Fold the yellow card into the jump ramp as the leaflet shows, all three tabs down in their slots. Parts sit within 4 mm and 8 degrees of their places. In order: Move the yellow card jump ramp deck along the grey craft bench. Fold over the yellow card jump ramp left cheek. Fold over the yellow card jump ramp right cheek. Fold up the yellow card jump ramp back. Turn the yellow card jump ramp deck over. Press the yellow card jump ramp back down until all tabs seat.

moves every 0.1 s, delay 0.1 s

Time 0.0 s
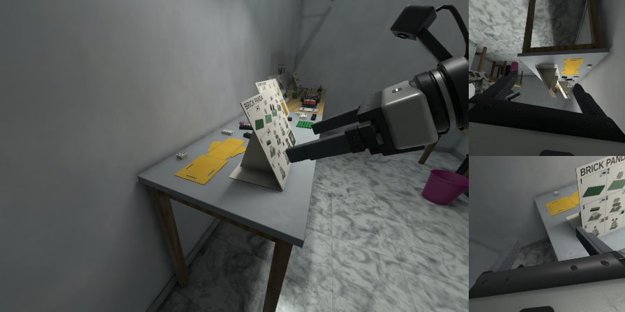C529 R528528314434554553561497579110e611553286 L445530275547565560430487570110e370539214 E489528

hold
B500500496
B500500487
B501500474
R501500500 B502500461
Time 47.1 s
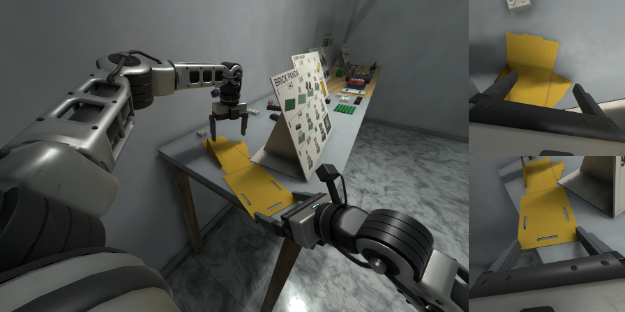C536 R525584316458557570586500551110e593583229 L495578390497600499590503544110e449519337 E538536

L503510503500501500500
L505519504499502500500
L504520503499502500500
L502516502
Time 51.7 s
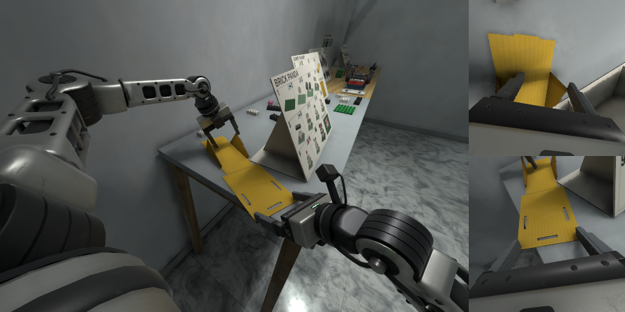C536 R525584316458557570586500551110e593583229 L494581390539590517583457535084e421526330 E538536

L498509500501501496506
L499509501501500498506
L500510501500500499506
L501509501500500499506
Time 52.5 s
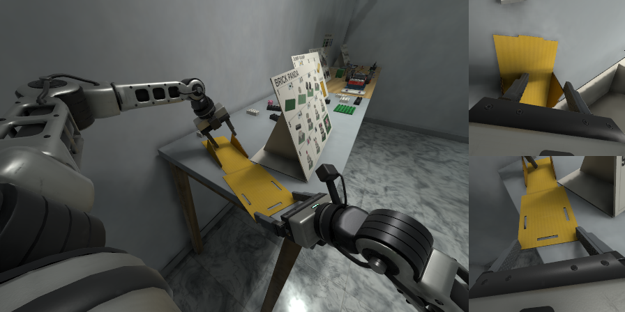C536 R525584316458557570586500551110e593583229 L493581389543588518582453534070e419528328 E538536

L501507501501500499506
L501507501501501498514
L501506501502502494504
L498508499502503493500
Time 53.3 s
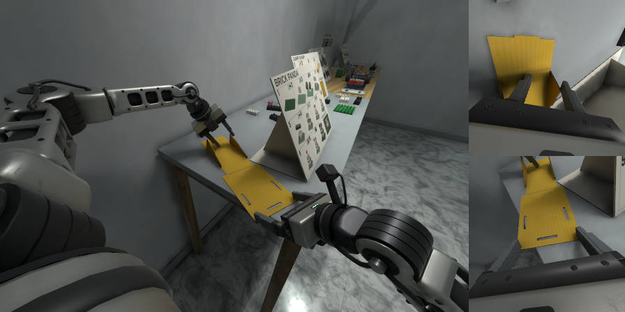C536 R525584316458557570586500551110e592583229 L492580389552583520578445529056e415530326 E538536

L491513496498504503500
L492511496498505504495
L492512497497504508500
L494513498496503512495
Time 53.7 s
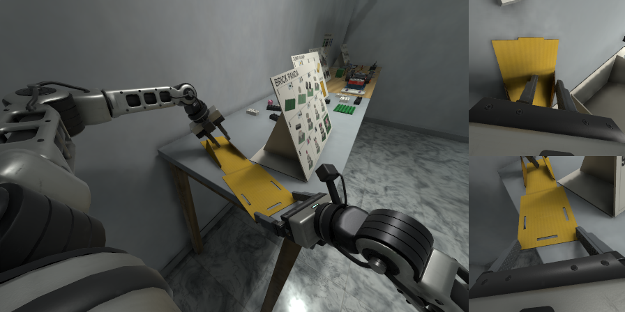C536 R525584316458557570586500551110e592583229 L490582388551584516580446525035e414530326 E538536

L494513498496502514500
L494512498496502514500
L493513498496502513500
L493513498496502513497
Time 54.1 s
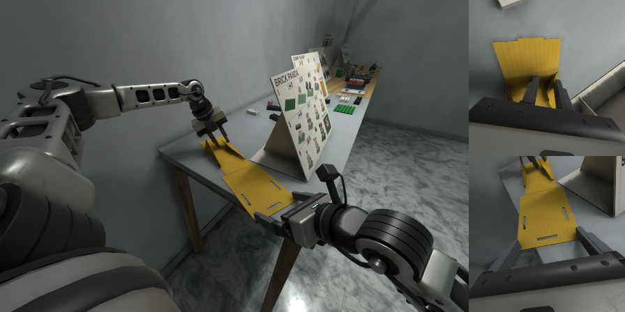C536 R525584316458557570586500551110e592583229 L490583387538592511588460524029e419528329 E538536

L492513498496502514500
L493512498495502514500
L492512499495502515500
L492513499496501514500e520493508
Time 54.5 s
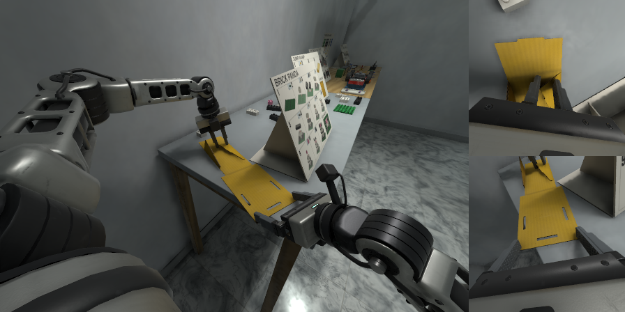C536 R525584316458557570586500551110e592583229 L489585387523597506594476523025e426526332 E538536

L493512499497500510500
hold
L495511499
hold
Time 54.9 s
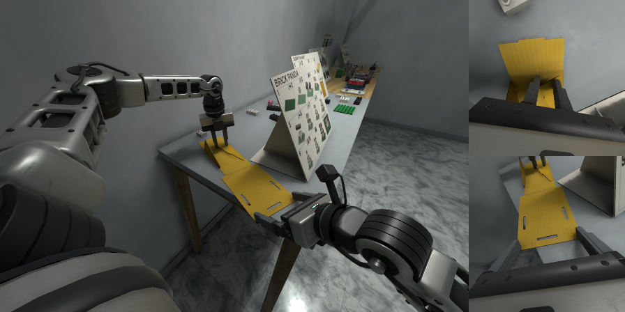C536 R525584316458557570586500551110e592583229 L488585386512599503597488522026e431523334 E538536

L495510499499500503500
hold
hold
hold
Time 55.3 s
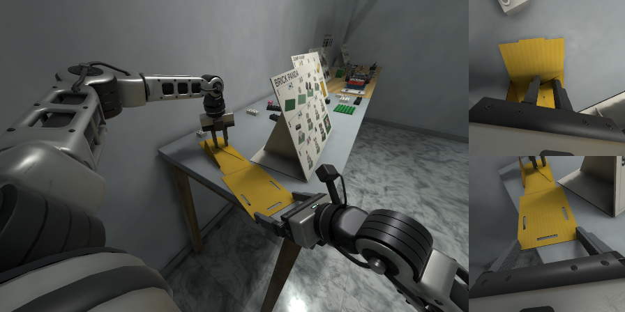C536 R525584316458557570586500551110e592583229 L488586386511599503597489522026e432523334 E538536

hold
L495511499499499503500
hold
hold
hold
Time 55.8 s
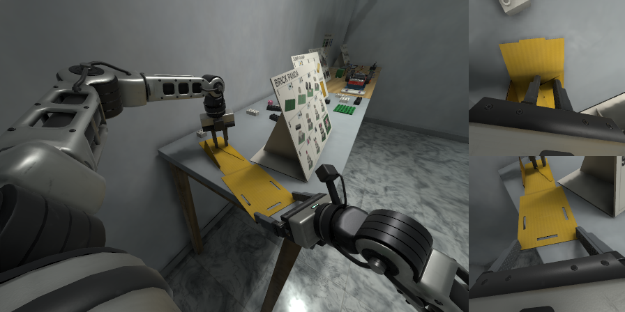C536 R525584316458557570586500551110e592583229 L488586387510599503597490522026e432523334 E538536

L495507499498498502500
L497495499499494501500
L501483500499489500500
L508475503499487501500
L514478506499487503500
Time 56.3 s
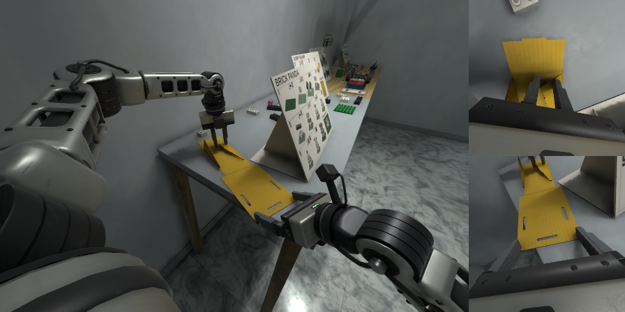C536 R525584316458557570586500551110e593583229 L488582386509600503595490530026e432522334 E538536

L520486510499488505500
L520490510498489505500
L511488505498494504500
L495486501498498503540
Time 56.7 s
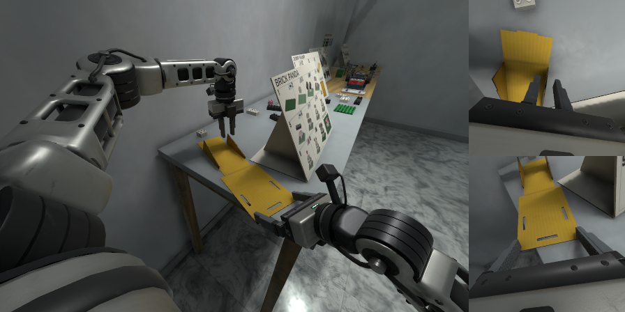C536 R525584316458557570586500551110e592583229 L495575389503600502588496547026e444518336 E538536

L475490500499500502540
L466496499499493501540
L477499500500474500540
L493500500500456500540e495497498
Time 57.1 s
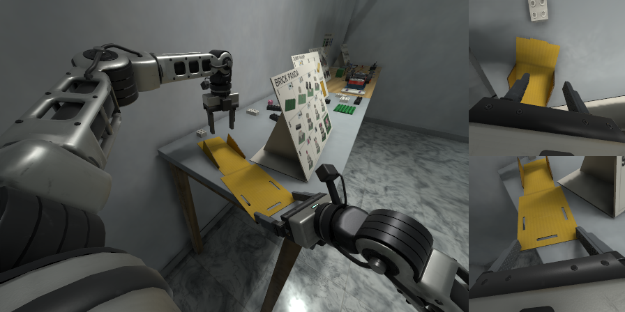C536 R525584316458557570586500551110e593583229 L487571389500600500585500552069e440517335 E538536

L501501500500448501510e502495499
L501501500500447501500
L500500501501447500500
L500500501501447500500
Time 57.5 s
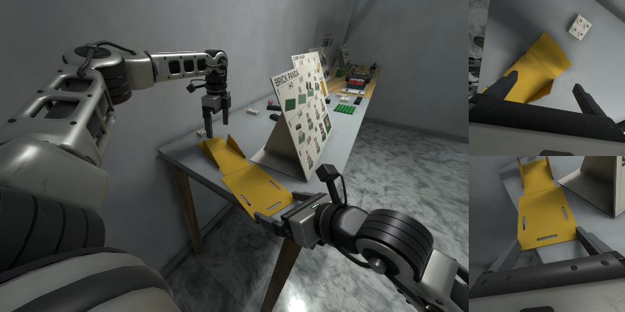C536 R525584316458557570586500551110e592583229 L486571389500600500532500595110e439516335 E538536

L500501501500447500500e502495499
L499505501500453500500e500500500
L495515504499473499500e497510502
L492522505497491499500e498514503
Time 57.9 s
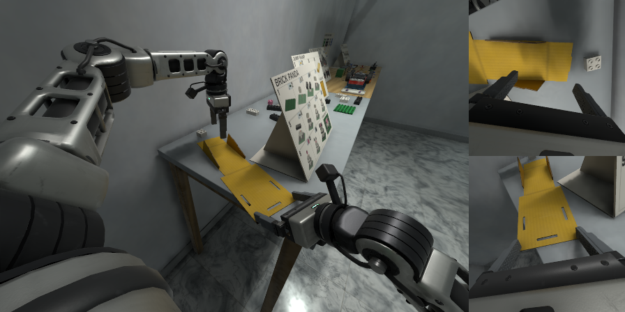C536 R525584316458557570586500551110e592583229 L485571389500600500458500591110e439515334 E538536

L494516504
hold
hold
L494514497500498500500
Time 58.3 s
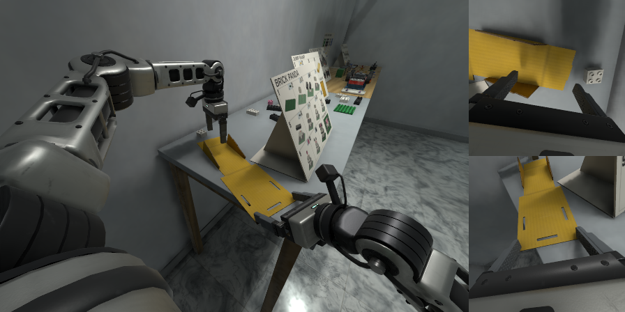C536 R525584316458557570586500551110e592583229 L483577391501600497451503587110e439519335 E538536

L488526493500496500500
L490526494500496500500
L497518498
L500513500501500500500
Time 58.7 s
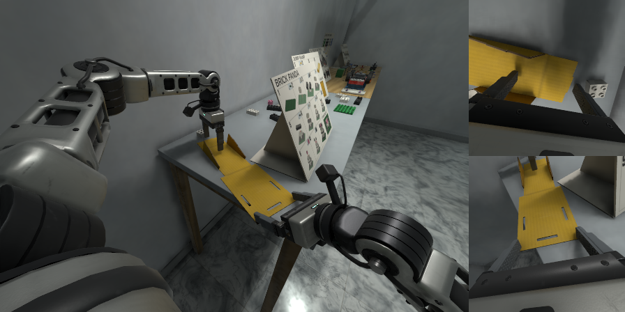C536 R525584316458557570586500551110e593583229 L480585389501600498447503585110e434522334 E538536

L500512501501500501496
L500512500
L499512500500500501496
L499512500
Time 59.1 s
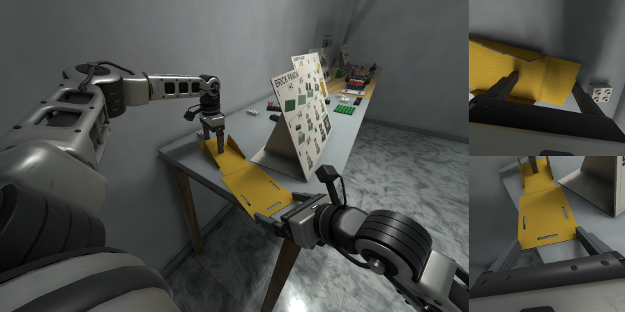C536 R525585316458557570586500551110e592583229 L480587389502600498447502585107e434523335 E538536

L499512500500500501496
hold
L499511500502500502500
L500509500506500505506
L500505500511500508500
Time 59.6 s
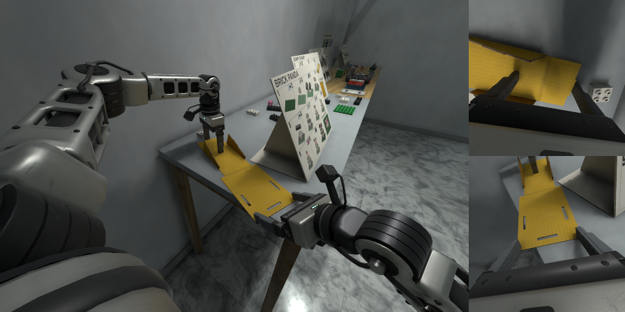C536 R525585316458557570586500551110e592583229 L480587389502600499447502585105e434523335 E538536

L500504500512500509500e495499498
L500505500510500508500e495502498
L500505500509500507506
L500506500507500505500
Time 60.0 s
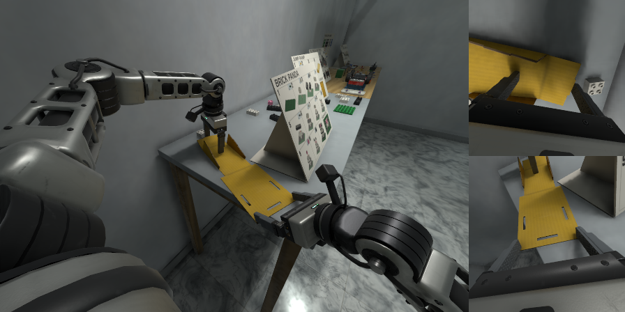C536 R525584316458557570586500551110e593583229 L480584389494599512448487584103e432522334 E538536

L499511501500500500506
L499516502492500496514
L498518502488500494500
L499519502489500494500
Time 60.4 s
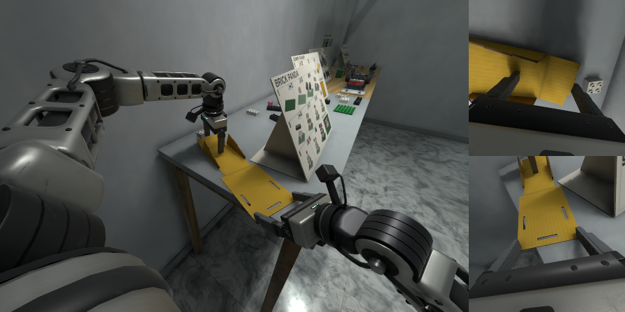C536 R525584316458557570586500551110e593583229 L480585389495599510447489584103e432522334 E538536

L499516501494500497500
L499513501499500501496
L500512499
hold
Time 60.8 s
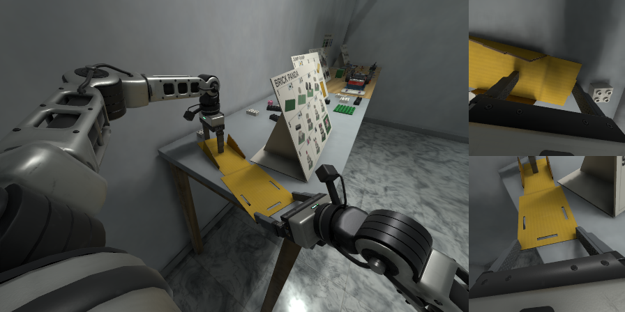C536 R525584316458557570586500551110e592583229 L480586389502600499447502585104e433524335 E538536

hold
hold
L499511500502501503496
L500509499504501504500
L500507499509501507500
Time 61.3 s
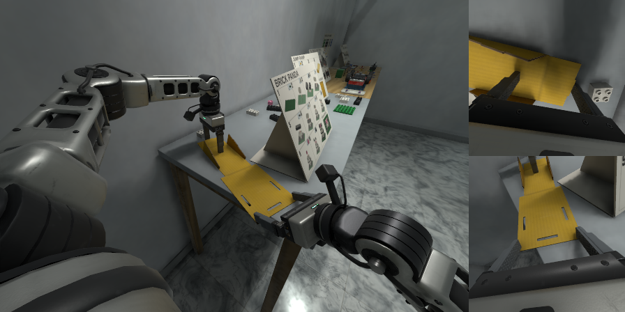C536 R525584316458557570586500551110e592583229 L480586389502600499447502585102e433524335 E538536

L500504499512501509500
L500504499512501509500
L500504498510501508496
L500505498509501507500
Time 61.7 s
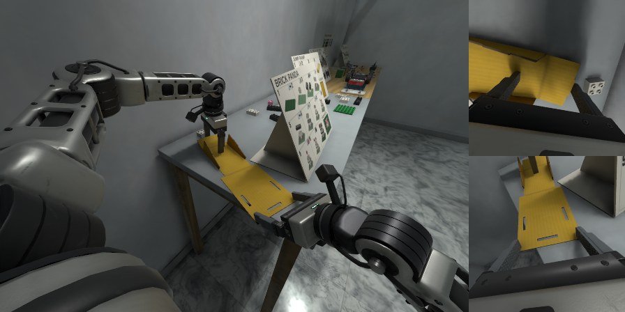C536 R525584316458557570586500551110e593583229 L481584389493599512447486584101e431522334 E538536

L500505498509501507496
L501505498508501507500
L501506498507501506496
L501506498506501505500
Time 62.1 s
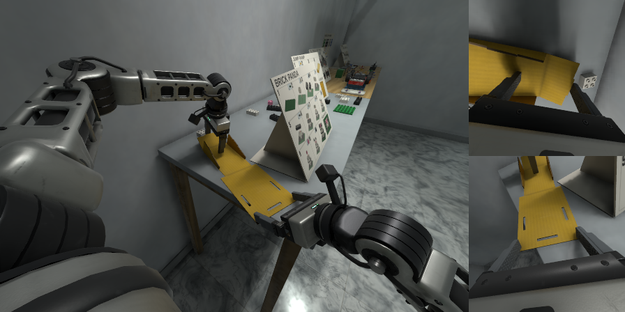C536 R525584316458557570586500551110e593583229 L481582388486596525449472581097e431521333 E538536

L500507498505501504496
L500508498503500504500
L500509499501500503496
Le500506501
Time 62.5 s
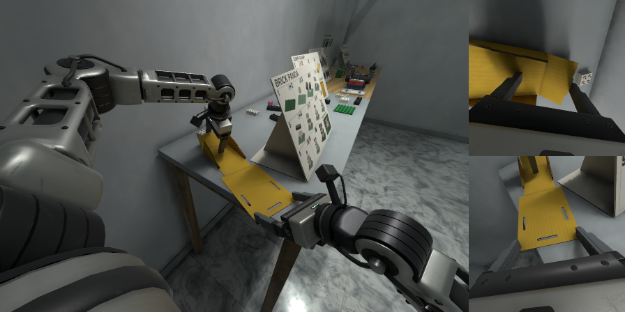C536 R525584316458557570586500551110e593583229 L481581387482593532450464579094e431520333 E538536

L499510499500501501496
hold
hold
hold
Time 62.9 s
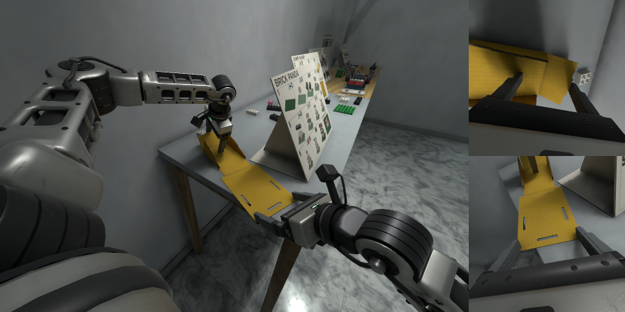C536 R525584316458557570586500551110e593583229 L481581387481593533451462578092e430521333 E538536

L500511499498500501496
hold
L500511499499501501506
hold
L500511498498501500506
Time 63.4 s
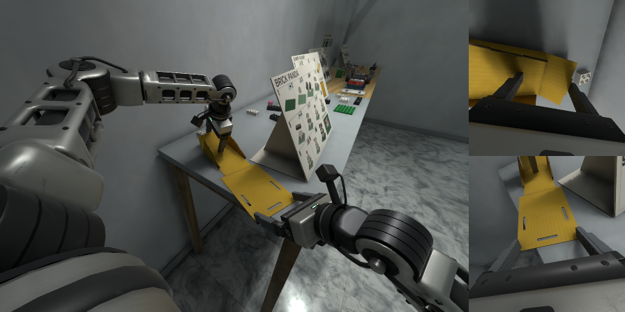C536 R525584316458557570586500551110e593583229 L481581387481592533451462578090e431521333 E538536

L500508498496500499514
L502499495490500496504
L505491490485501492500
L508486490486501488500
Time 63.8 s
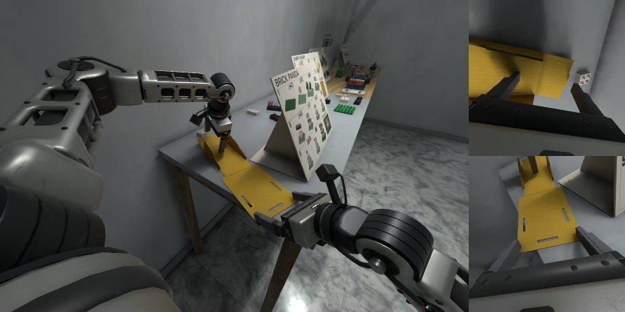C536 R525584316458557570586500551110e593583229 L481581386483595527450468580093e430521333 E538536

L509489488486501486507
L509493486486501486500
L510494484486500486510
L510493483487500486500
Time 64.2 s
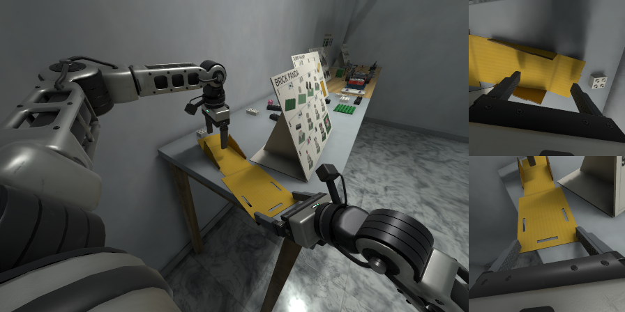C536 R525584316458557570586500551110e593582229 L485576381502600507448495585100e428522332 E538536

L510493485487499487500
L508493488487499487500
L504494495487499487500
L495495508487499488500
